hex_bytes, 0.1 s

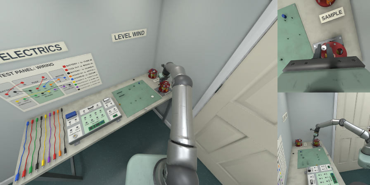R 238 616 781, -11 94 32, 94 0 34, 16. Head 2 45. Camera 719, 0 71 70, 100 0 0

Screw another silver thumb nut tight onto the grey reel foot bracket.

7FF80080171D7FCA79FFF800800
